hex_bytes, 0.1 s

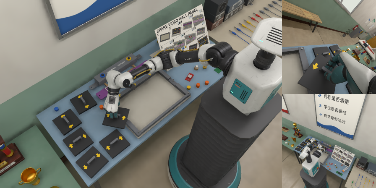R -151 1256 729, -1 100 0, -19 0 -98, 7, tips 15 36 124, 24 58 125, 6 58 125, -10 41 57, -21 41 52. Base. Camera 1367, -1 82 57, 100 1 0

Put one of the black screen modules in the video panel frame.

8DD7CD7FE8058016A1FFF8008008008008008008008008008008008007F98117F1800800800
